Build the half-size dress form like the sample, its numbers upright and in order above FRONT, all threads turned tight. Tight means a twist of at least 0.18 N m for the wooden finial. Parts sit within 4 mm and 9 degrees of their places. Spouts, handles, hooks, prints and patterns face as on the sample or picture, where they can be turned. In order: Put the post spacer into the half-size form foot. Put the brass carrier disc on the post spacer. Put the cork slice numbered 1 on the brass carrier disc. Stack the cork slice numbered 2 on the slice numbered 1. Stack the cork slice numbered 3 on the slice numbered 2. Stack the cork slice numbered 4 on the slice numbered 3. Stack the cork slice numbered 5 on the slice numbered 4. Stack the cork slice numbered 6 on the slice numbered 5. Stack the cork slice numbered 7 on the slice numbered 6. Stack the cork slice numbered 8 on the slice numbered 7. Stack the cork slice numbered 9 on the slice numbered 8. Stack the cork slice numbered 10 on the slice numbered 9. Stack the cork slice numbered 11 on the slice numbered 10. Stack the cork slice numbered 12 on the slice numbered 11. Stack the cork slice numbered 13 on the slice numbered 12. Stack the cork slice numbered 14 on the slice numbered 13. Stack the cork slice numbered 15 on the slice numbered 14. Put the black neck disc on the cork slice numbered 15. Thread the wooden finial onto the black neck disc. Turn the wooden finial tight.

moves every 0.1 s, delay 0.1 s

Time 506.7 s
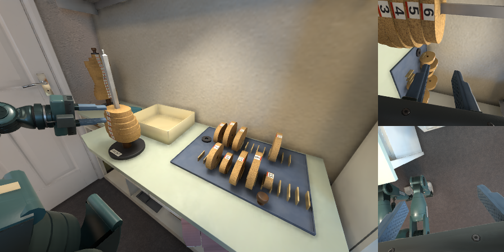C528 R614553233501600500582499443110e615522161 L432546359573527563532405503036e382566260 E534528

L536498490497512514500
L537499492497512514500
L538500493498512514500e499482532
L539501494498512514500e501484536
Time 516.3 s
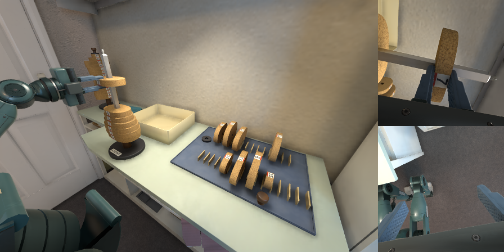C528 R614553233501600500582499443110e615522161 L420530383555500584500400500021e383569273 E534528

L500543500
L501532500500500500500
L501519500
L500509500
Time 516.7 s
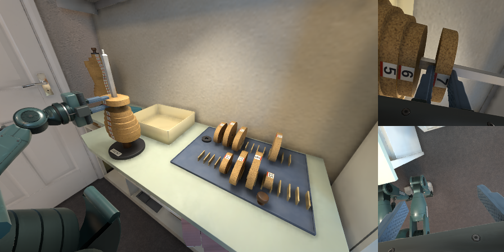C528 R614553233501600500582499443110e615522161 L420544383555500584500400500021e385575270 E534528

hold
hold
hold
L500500500500500500510
L500500500500500500505
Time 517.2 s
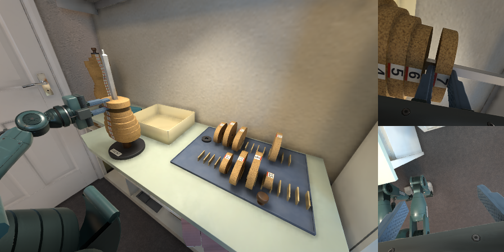C528 R614553233501600500582499443110e615522161 L420545383555500584500400500023e385576269 E534528

hold
hold
L499499498
L496500494
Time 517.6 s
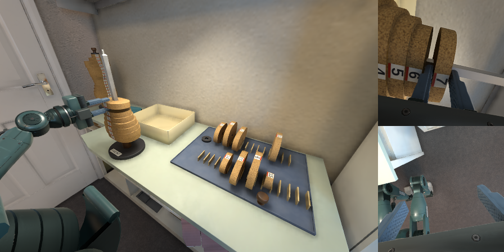C528 R614553233501600500582499443110e615522161 L420545383555500584500400500026e385576269 E534528

L493500489
L490500485
L492499479500501501500
L497499471500503503500
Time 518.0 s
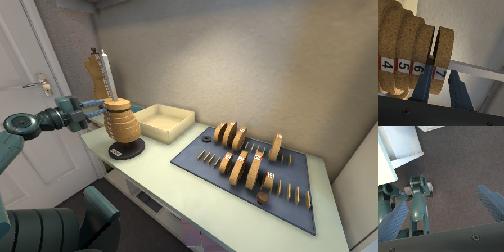C528 R614553233501600500582499443110e615522161 L417545376555501584501400500026e386578263 E534528

L510501470499506507500
L528501474498510510500
L540499481498512513500e495489502
L545499488498512514500e493485511
